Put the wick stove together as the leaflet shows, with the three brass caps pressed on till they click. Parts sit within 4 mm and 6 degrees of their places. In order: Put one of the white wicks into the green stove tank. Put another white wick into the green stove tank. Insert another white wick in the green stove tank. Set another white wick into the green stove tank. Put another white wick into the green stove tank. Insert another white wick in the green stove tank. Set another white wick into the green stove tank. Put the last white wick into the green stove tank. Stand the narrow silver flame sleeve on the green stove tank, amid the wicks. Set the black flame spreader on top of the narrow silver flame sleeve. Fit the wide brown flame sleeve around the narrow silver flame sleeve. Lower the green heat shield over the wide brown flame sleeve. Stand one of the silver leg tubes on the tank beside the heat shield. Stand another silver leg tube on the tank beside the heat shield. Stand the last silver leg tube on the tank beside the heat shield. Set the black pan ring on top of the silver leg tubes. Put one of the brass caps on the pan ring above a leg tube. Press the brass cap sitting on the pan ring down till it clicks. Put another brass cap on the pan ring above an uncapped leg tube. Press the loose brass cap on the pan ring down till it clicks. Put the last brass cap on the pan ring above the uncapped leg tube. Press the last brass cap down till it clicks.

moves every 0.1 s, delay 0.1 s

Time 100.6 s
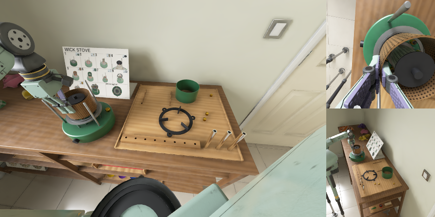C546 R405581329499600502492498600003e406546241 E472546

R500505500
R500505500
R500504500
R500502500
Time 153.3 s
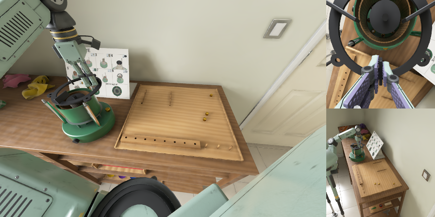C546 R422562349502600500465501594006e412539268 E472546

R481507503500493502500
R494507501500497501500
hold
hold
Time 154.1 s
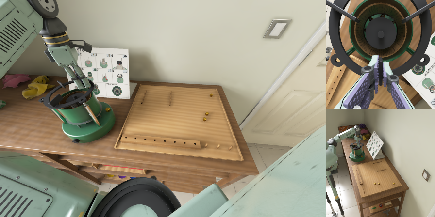C546 R417565350499600500459500591006e412540267 E472546

R501503500499500505500
R501504500499500506500
R501504500499500505500
R500505500
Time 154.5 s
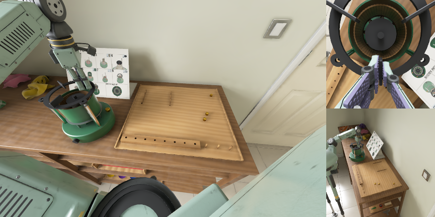C546 R418567350493600499459498591006e412539267 E472546

R500505500
R500505500
R500504500
R500504500
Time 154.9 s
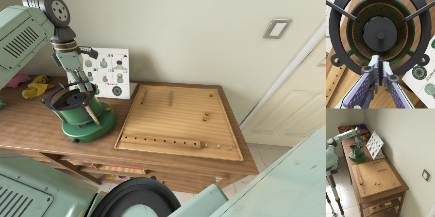C546 R418569350493600499459498591006e411540267 E472546

R500503500
hold
R501500500
hold
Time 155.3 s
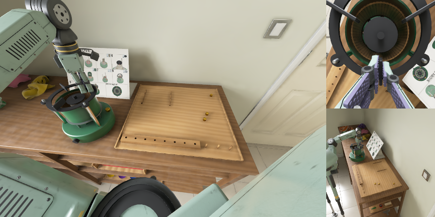C546 R418570350492600498459498591006e411540267 E472546

R500500500
hold
R500501500500500500510
hold
hold
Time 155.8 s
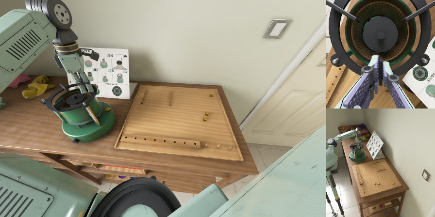C546 R418570350492600498459498591010e411540267 E472546

hold
hold
hold
R500496500
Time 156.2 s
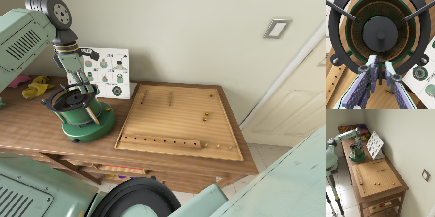C546 R418570350492600498459498591015e411540267 E472546

R500485500
R508475498
R524472496500502499500
R540477494500503499500
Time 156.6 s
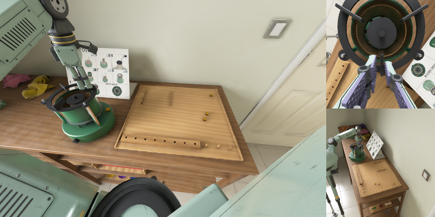C546 R422561349493600499460498591016e414536268 E472546

R553488492500504499500
R558499491500505499500e506490502
R560506493500505499500
R560511495500505499500
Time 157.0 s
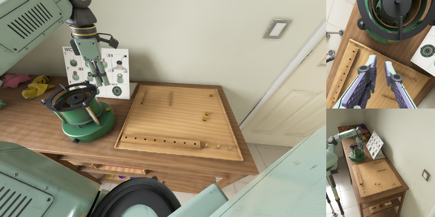C546 R447559346493600500466498594016e417531270 E472546

R558516498500504498500
R559521499500504498500
R556524500500504498500
R555526501500505498500e508514534
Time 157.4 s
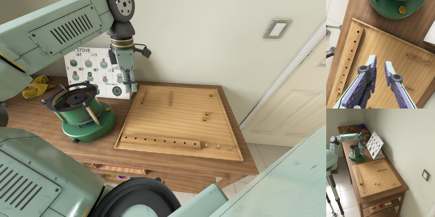C546 R472568346494600500472498596016e420530278 E472546

R556527503500505498500e511517539
R556527503500505498500e517509537
R555526502500505498500e519510537
R554526502500504498500e522518542
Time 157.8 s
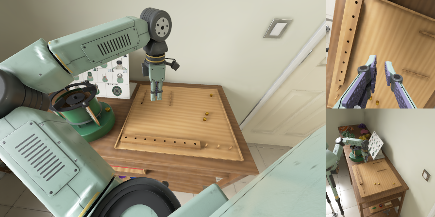C546 R499581347496600500480499598016e427536295 E472546

R555527503500504499500e525516540
R556527503500505499500
R555526501500505498500
R553525502501504498512
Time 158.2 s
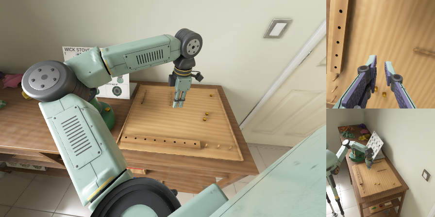C546 R524592348498600500487500599016e440540312 E472546

R555526503501504498500
R555526503500505498500
R552525502500504499500
R546522502501503499500
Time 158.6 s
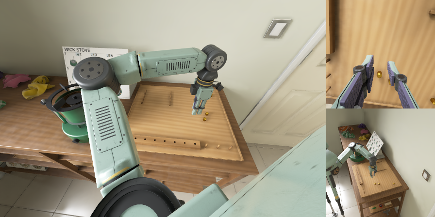C546 R545602349498600499493500600028e459544324 E472546

R535517502501503498500
R520513502
R508512502500501499500
R502510501
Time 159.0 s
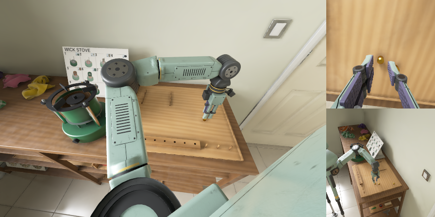C546 R555609349500600500496500600028e467547329 E472546

hold
hold
hold
hold
R500508500
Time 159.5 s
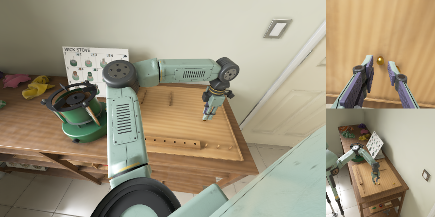C546 R555610349500600500496500600028e467548329 E472546

R500516500
R500518500
R500513499500500500480
R500507499
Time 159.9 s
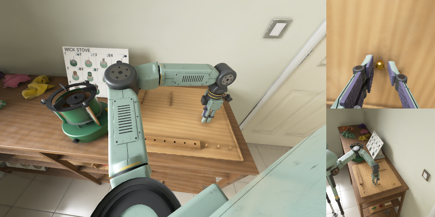C546 R555617349500600500496500600024e467551330 E472546

hold
hold
hold
hold
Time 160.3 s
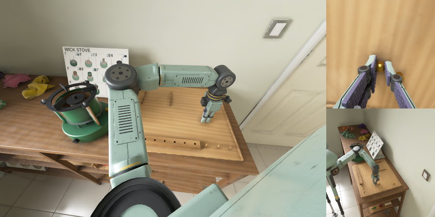C546 R555617349500600500496500600015e467551330 E472546

R499498501
R496490500
R490480500
R473474499
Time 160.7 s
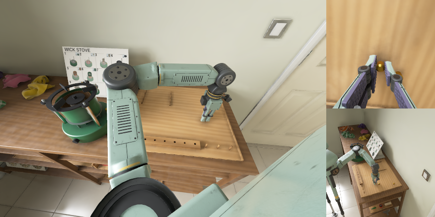C546 R552611349500600500496500600015e465549328 E472546

R455473498500499500500
R446475498
R445477497
R443478497499499501500
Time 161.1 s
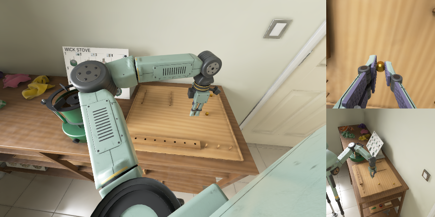C546 R531602348501600501495499600015e446544317 E472546

R444479497499498501500
R443478498
R442478498500499501500
R444479497500499501500
